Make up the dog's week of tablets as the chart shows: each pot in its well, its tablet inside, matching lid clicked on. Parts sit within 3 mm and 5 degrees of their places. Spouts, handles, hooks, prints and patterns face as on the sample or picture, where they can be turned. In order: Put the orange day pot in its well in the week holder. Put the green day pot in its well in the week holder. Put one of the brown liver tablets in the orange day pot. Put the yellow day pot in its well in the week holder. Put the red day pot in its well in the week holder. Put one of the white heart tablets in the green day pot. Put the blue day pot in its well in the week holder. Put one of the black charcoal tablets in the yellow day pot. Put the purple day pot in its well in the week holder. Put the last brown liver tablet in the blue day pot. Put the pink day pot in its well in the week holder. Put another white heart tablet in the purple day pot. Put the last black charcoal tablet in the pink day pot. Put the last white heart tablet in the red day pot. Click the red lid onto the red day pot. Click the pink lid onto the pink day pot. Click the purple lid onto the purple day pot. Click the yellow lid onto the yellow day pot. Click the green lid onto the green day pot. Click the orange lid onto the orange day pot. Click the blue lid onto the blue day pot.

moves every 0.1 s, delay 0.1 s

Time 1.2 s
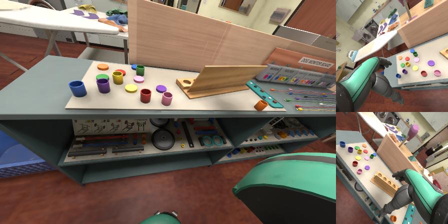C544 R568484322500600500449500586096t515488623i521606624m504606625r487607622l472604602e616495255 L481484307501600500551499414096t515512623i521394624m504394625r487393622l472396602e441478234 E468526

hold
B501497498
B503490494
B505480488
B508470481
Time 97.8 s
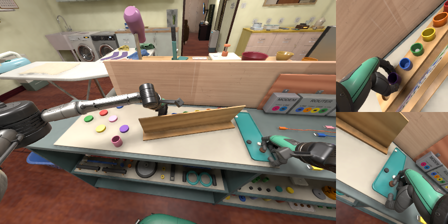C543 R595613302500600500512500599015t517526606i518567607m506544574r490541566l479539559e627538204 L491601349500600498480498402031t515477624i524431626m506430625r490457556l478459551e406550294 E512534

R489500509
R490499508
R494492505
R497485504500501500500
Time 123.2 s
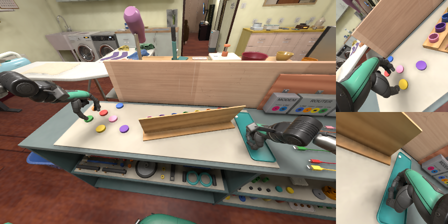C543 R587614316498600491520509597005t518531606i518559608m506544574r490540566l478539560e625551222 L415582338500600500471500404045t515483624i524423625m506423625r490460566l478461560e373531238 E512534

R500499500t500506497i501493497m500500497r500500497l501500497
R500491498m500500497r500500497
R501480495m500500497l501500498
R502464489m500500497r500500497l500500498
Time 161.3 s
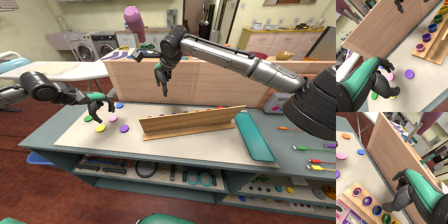C543 R490569359500600500465501594052t515501624i515593626m506544574r490540566l478540559e566532285 L430582334501600500469500405053t515487624i524419625m507419625r490460566l479461559e373533242 E512534

R497555502501502501500e498523500 L491499499
R500550501501502501500
R501536500
R500524499500501500500
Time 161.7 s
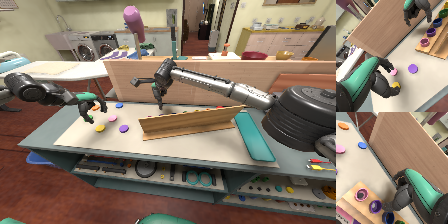C543 R486590360500600500468500595052t515501624i515593626m506544574r490540566l478540559e562541285 L424582334500600500470500404053t515487624i524419625m507419625r490460566l479461559e373533238 E512534

R500510500
hold
R501500500
hold
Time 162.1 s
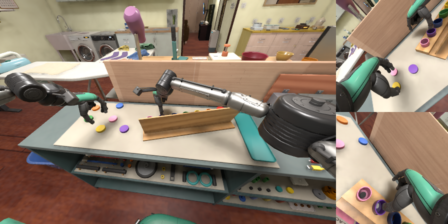C543 R486596360500600500469500595052t515501624i515593626m506544574r490540566l478540559e562544285 L424582334500600500470500404053t515487624i524419625m507419625r490460566l479461559e373533238 E512534

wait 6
R501500500
hold
hold
hold
R498507499 L499505507500499500500t500501500m500499500
R497515499 L497512517500498500500
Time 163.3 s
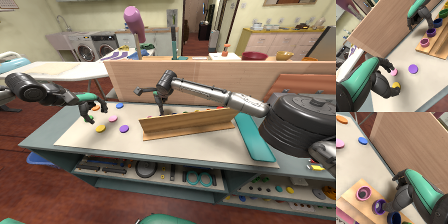C543 R486596360500600500469500595052t515501624i515593626m506544574r490540566l478540559e562544284 L424582334500600500470500404053t515487624i524419625m507419625r490460566l479461559e373533238 E512534

R497522500 L495521531499497500500
R498523501 L494527541500496500500
R500518500 L494529544500495500500
R501511500 L494526540500495500500
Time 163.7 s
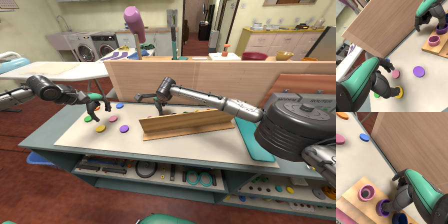C543 R485604360500600500469500595052t515501624i515593626m506544574r490540566l478540559e560548284 L423589345500600499474500403054t515488624i524419625m507418625r490460566l479461559e374534249 E512534

L495519529
R501501499 L497512519501498501500
R502500499 L498506509
R503499499
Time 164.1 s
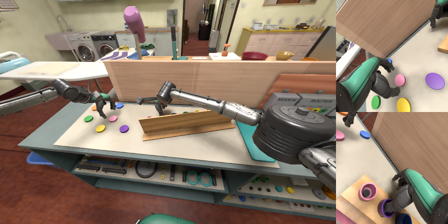C543 R486607360500600500469500595052t515501624i515593626m506544574r490540566l478540559e560550284 L421598358500600499479499402054t515488624i524419625m507418625r490460566l479461559e377538260 E512534

R503492500
R503483500e505489501
R508473501e510484501
R516469502
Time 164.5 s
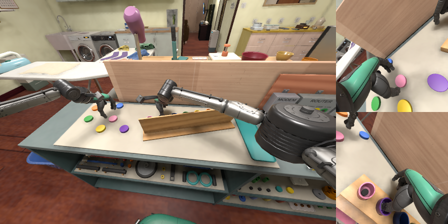C543 R487604360500600500469500595052t515501624i515593626m506544574r490540566l478540559e562548284 L421599358500600499479499402054t515488624i524419625m507418625r490460566l479461559e377538260 E512534

R528479504
R534493504
R531501504
R520502503
